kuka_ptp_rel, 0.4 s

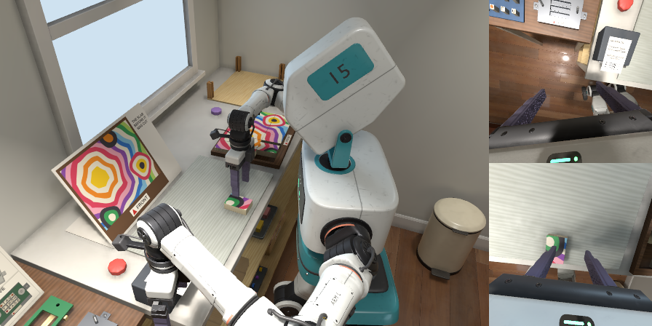R joints 94 59 -81 132 -79 98 94, 324 -217 929, -1 0 -100, -33 -94 1, 72. L joints 132 61 -110 100 -68 104 -142, 419 341 1052, 0 0 -100, 0 -100 0, 128. Torso joints 301. Base. Camera 244 796 1805, 5 -79 -61, -100 -7 1

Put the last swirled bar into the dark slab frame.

R: PTP_REL {A1 0.32, A2 -8.03, A3 -2.56, A4 -1.55, A5 -1.78, A6 -1.76, A7 6.50}
L: PTP_REL {A1 -0.08, A2 0.07, A3 -0.05, A4 0.14, A5 -0.08, A6 -0.14, A7 0.04}
SET_torso({t1 1.2})
